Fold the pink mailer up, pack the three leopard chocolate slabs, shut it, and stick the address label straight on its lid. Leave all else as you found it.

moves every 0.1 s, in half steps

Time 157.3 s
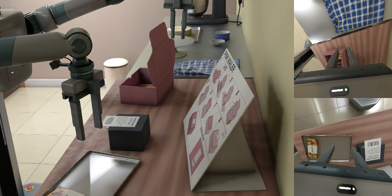C522 R451629500500600501552499586070e366564494 L528606679492599488594504467036e457556723

R457520337498508499500
R457532340498508499500
R461544342497508500500
R462564356
R466576377497504500500
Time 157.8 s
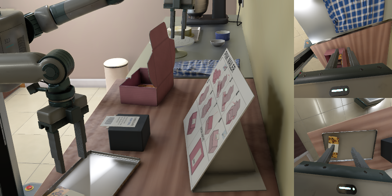C522 R443635469500600501556499583070e361570491 L528606679492599488594504467036e457556723

R474562417
R485536455
hold
hold
hold
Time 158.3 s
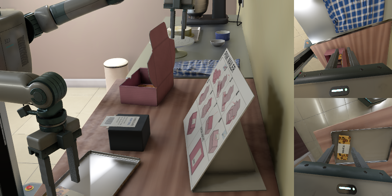C522 R440644458500600500557500582070e361574491 L528606680492599488594504467036e457556723

hold
hold
hold
R499498504
R501496508
hold
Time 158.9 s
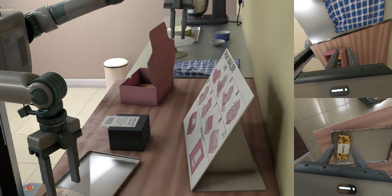C522 R440644458500600500557500582070e361574491 L528606679492599488594504467036e457556723

hold
hold
hold
R496514505500496500500
R495530503500494500500
R495538503500494500500e507512501
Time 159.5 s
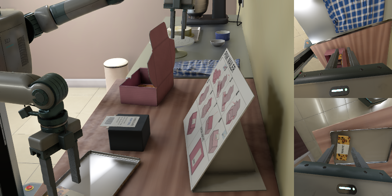C522 R440646459500600500556500583070e361575490 L528606680492599488594504467036e457556723

R496532502e509506502
R497522503
R497514503
hold
hold
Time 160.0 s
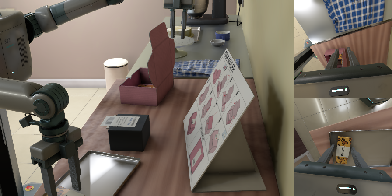C522 R440651459500600500554500584070e361576490 L528606680492599488594504467036e457556723

hold
R499498502500500500477
hold
hold
R497498503
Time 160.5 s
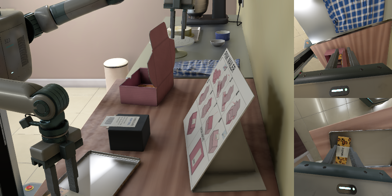C522 R440651459500600500554500584050e361576490 L528606679492599488594504467036e457556723

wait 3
R499446504
R501400514
R517380552
R530394599
R544416633
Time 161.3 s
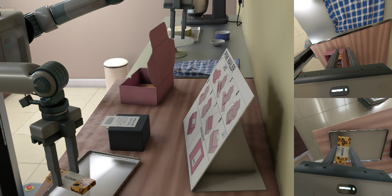C522 R442637464501600500555500584050e360571491 L528606679492599488594504467036e457556723

R547430649e532460518
R545446657500498500500e536462519
R540462664500494500500e538468520
R535476670500492500500e542474521
R532482670503492500500e550476525
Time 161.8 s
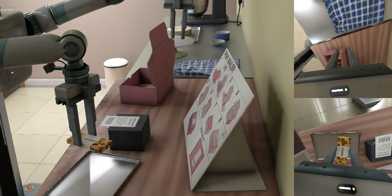C522 R451627494500600499553501585050e365564494 L528606679492599488594504467036e457556723

R531486672503492500500e557478528
R533488673503492500500e565476534
R533492673502490501500e573474541
R534494671502490501500e582474548
R535496673503490500500e587476555
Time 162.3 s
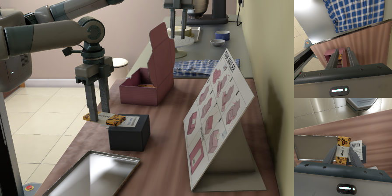C522 R457625524500600499548501588050e377559501 L528606679492599488594504467036e457556723

R537500671501488498500e592478561
R538502669501488498500e596480570
R538504669500488500500e599482578
R538504669500488500500e600484586
R539504671501488498500e599486593
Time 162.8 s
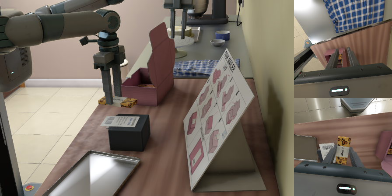C522 R465626557500600499541501591050e395554514 L528606680492599488594504467036e457556723

R539502671501488498500e599490600
R538502669501490498500e597496606
R539504668501490498500e595498615
R543504666e590498624
R546504666501494498500e587500634
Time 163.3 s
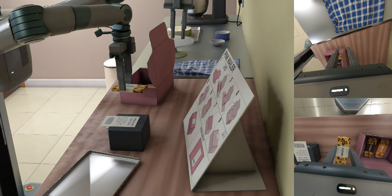C522 R474627594500600499534501594050e413552535 L528606680492599488594504467036e457556723

R550502664e582506641
R552502665e575510648
R554504662
R551520657501500498500
R545540642
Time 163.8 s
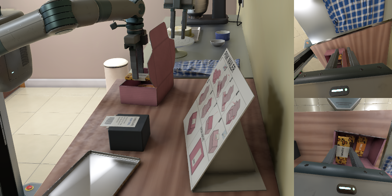C522 R485628626500600499533501595050e428553563 L528606680492599488594504467036e457556723

R532582603
R521612563
R509604528
R502572507
R499536502
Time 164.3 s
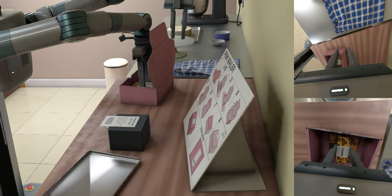C522 R490646640500600500533500594050e434565576 L529606680492599488594504467036e457556723

R496516499500500500513
R496506499500500500500
hold
hold
hold
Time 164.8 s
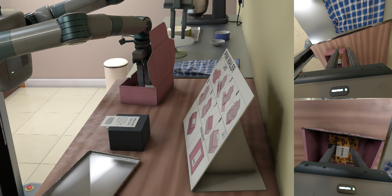C522 R490648640500600500533500594063e434566577 L528606680492599488594504467036e457556723

hold
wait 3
R498498496e501498506
R497498495
R497498495
R495498496
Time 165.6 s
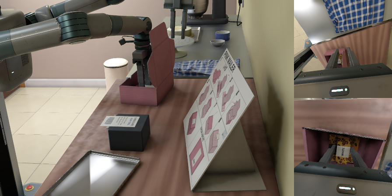C522 R490648640500600500533500594063e434565576 L528606680492599488594504467036e457556723

hold
hold
hold
R498452499
R497408495
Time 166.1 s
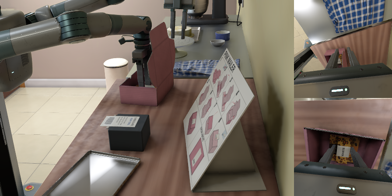C522 R490646639500600500533500594063e434564576 L528606680492599488594504467036e457556723

R485380475
R470384448500504500500
R460406416504526501500
R457426391509554502500e451450389
R455440374512574502500
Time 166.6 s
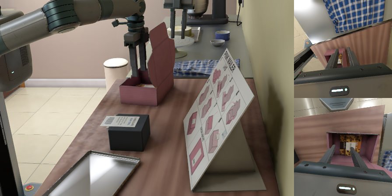C522 R484626627500600502547498588063e428552564 L528606680492599488594504467036e457556723

R454446370513584503473
R454446370513588503500
R455448371513588503500
R458450374513588503500e418474388
R469452380512588504500e422476406
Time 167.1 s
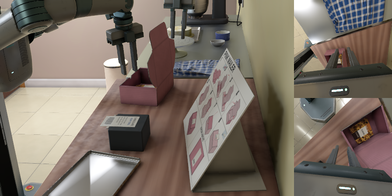C522 R477617604503599510586492551036e413545539 L528606680492599488594504467036e457556723

R498454401511588509500e450480447
R530458424507588513500e485486490
R558462441506588515500e514490524
R573466451503586515500
R588470461501574514500
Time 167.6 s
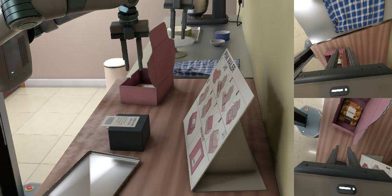C522 R484608587502599514599500487036e408541534 L528606680492599488594504467036e457556723

R593476467501558511500
R572484481501536506500
R542492490
R515496497
hold
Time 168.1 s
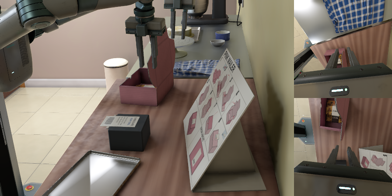C522 R496606584501599514594504467036e415543543 L528606680492599488594504467036e457556723

hold
hold
hold
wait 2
R499498502
hold
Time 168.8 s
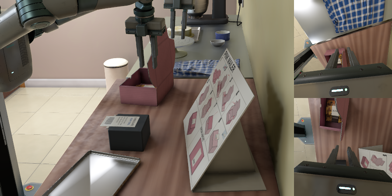C522 R496606584501599514594503467036e415543543 L528606680492599488594504467036e457556723

hold
R497500500
hold
hold
hold
R489508507506502489500 L487502494504502488500
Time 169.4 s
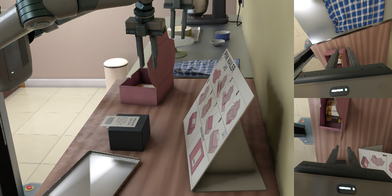C522 R496606584501599514594503467036e415543543 L528606680492599488594504467036e457556723

R482518513510504478494 L479506488508502478494
R482524529514504473500 L467512474509504473500
R488524547513502477500 L464516455505502478500
R499522548510502485500 L469516452503502487500e495494509
R505518538 L483514463
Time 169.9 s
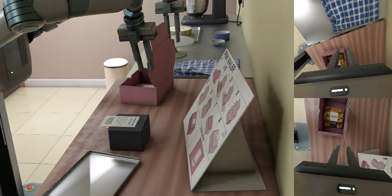C522 R494611590516597521593492465030e409544534 L523609674506600493594492466030e455553733

R506510521
L495504491
hold
hold
hold
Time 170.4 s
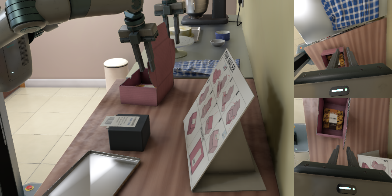C522 R495612592516596522593492465030e410544535 L523610672506600493594492465030e454553732

R499498502500500500470 L497498500500500500470
hold
hold
hold
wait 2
R497498500
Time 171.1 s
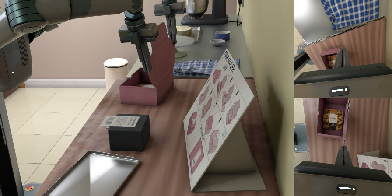C522 R495612592516596522593492465001e410544535 L523610672506600493594492466002e454553732

hold
hold
L497498503
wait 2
R488500506501524498500e492484501 L485498506497474500500
R478502511504548498500e480468499 L472500509494446501500
R478502518505568497500 L464502507493424499500
R482504522505576497500 L462502503492414501500
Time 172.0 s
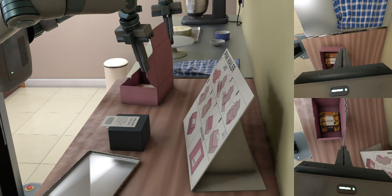C522 R493612594523596519582492444002e407540534 L519610673508599492599491492002e453552737

R494504523507576495500 L467502496492408501500
R503504525505576497500 L470502489492406501500
R510504526507574495500 L472502480492404501500e492480501
R516504528508574496500 L475502474490404500500e493476492
R522504530508574496500 L478502470490404500500e495476483
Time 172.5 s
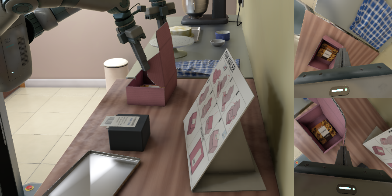C522 R494613599533594509544494410002e405531541 L514611670513599493584493554002e450548740

R523502532508574496500e526474575 L481502464490404500500e497478475
R524502534508574496500e532488575 L483502461490406500500e501478467
R524502537508574496500e534490579 L486500457490408500500e501480460
R520502539508576496500e538500577 L487500456490410500500e502480456
R516502541508574493500e536504573 L488502457488414498500e501482460
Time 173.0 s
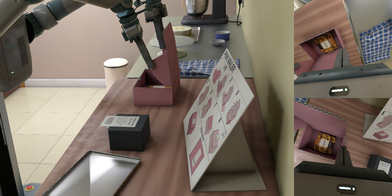C522 R499614606537593496494498400002e410526555 L511612663516599496536498593002e450543735

R507512529504554483500e520502545 L487510469487436484500
R500522516500528469500e508506509 L481520482487460469500
R493532502493506458500e502516476 L478530495488482457500
R487538497491496454500e508536458 L474534500489492453500
R488540496489494453500e517550457 L476538501491498451500
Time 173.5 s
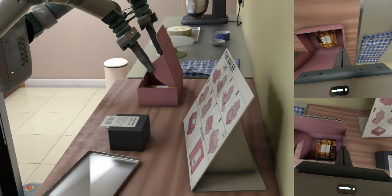C522 R499618608554584489478501402002e411527557 L509616660536593494514501599002e446538739

R488542496489494453500 L477540502493500451500
R489540494490492456500 L479540504495504455500
R488536496489492463500 L481536505497506459500
R490524497492494475500 L485524503499506473500
R493512499494496488500
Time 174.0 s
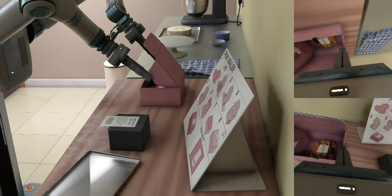C522 R497626607577562488485500401002e415536552 L505624661563577490516499599002e445539744

hold
hold
hold
hold
L497498500500500500500
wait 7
L497498500500500500516
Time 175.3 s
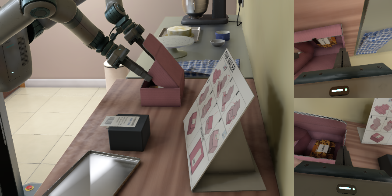C522 R497626607578562488485499401001e415536552 L505624661564577490517499599002e445540744

hold
hold
hold
hold
L482476506502502501500
L458444517503506505540
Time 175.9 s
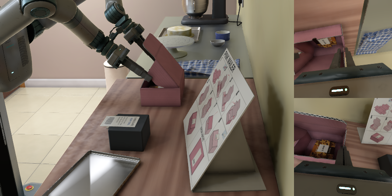C522 R497626607578562488485499401001e415536552 L504623661563577490517499599018e445540745

L453426539514518514540
L470428563527532524540
L493440572536546532520
L510440554538560533500e482496532
L516434528536570532500e502512510
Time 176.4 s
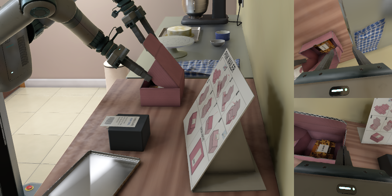C522 R497626608577562488485499401001e415536552 L501610672547588492543486589078e437533754

L519424508537580530500
L520420498537584530500
L521418494537588530500
L521420486536590532500
L523436462531592535500
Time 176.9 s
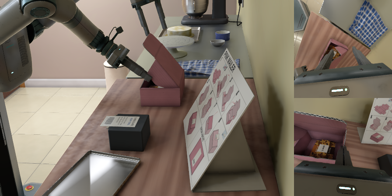C522 R497626608577562488485499401001e415536552 L506594672522597495587482547078e441534747

L524456432524590537500e553506342
L518474399518584535500e551514320
L510484377513574528500
L496492358507562516500
L487502353504548508500
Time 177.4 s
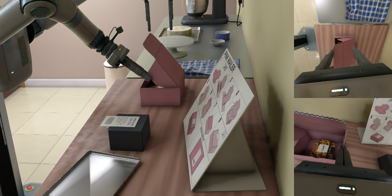C522 R497626608577562488485499401001e415536552 L509590651500600500600500495078e449536715

L475532387502532504500
L469566436502518507500
L469588478501506511500
L476592498501502514500
L489590501500498513500
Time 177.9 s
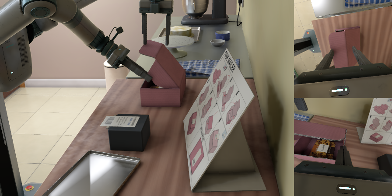C522 R497626607577562487484499401001e416536552 L503603640493600501598507484079e453543704

L502580501501498511500
L511568499501498514500
L518552499502500520506
L520540498501500508500
L518528499499500492489e501508496
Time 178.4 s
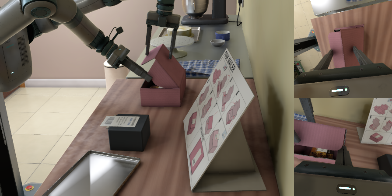C522 R497626607578562487484499401002e416536552 L506614639483598503597517485081e456553698

L516518500496498476500e496484533
L512514502495498471490e496478546
L512514502496498473489
L510512500498500480491
R499498502 L507508501
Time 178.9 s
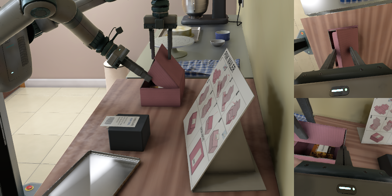C522 R497626607578562488485499401001e416537552 L508616639498600500599502484056e455549705

L502506501
hold
hold
hold
R500498500500500500516
hold
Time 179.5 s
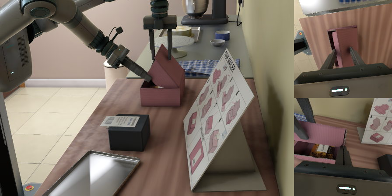C522 R497626607578562488485499401013e415536552 L509617639500600500599501484056e455549706

hold
hold
R483488502
R452464505
R433448487502502510500e453450475
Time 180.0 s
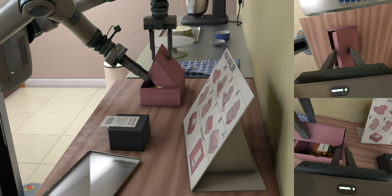C522 R494624608577562488485499401017e414535551 L509617639499600500599501484056e455549706

R437448447504504527500e432454437
R445460409518506535504e415486385 L497504503499500494500
R441476388539508531500 L492512504497500485500
R428484382559510519500e366548307 L487522503497502475497
R415490382569514510500e341570302 L481530505495502465496
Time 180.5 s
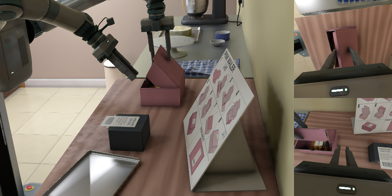C522 R483618592565576496480512403021e397533529 L508618639506600499599494484054e455548709

R411490384574516504500e322588313 L477534507494502459500
R410492386574516504500e311612329 L474538507493502458503
R411490387574516504500e301624352 L477538507491502460505
R411492384576516505500e294636377 L478538505492500465500
R409490383577516503500e292648404 L481536505493500474497
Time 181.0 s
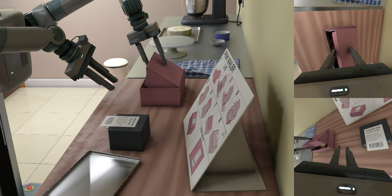C522 R464616566564570530469560427021e359553495 L504626640535593494592464484059e452542721

R409490380580518503500 L482528506498500493500
R408490379582518504500 L483522505503500515500
R404490376583518503500 L485518506506500531500
R406490375583518503500 L485518506507500539513
R430508392574514498500 L482520506507502542500
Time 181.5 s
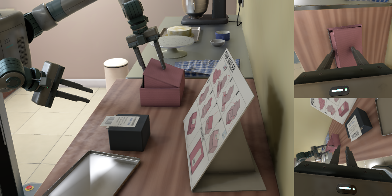C522 R446615542568548555460588473021e320585486 L501630640526597496595474484070e453545721

R467534417562510491500 L481520505506500543500
R506558445545508485500 L481520505505500538503
R530572465531508481500 L485518506505500532500
R542574480519508482500 L489514504504500524500e510522472
R541572487514508483500 L489514504503500518500
